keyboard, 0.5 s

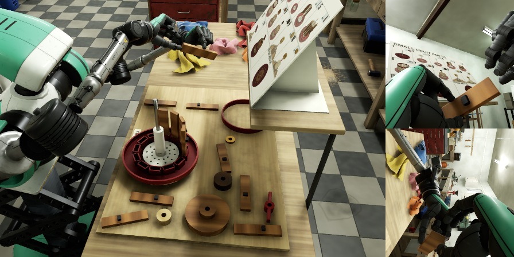R -57 485 972, 76 58 28, -20 -20 96, 34, tips 15 22 124, 24 71 125, 7 72 125, -10 40 66, -22 40 60. L 27 527 1006, 23 19 -95, -44 89 7, 16, tips 15 -21 124, 16 -60 126, 7 -45 62, -10 -43 56, -22 -42 51. Base. Camera 826, -1 66 75, 100 1 0

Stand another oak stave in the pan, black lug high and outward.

R> d17 f14 w6 k1 x10 thumb 0 5 0 index 0 -5 0 middle 0 -5 0 L> x15
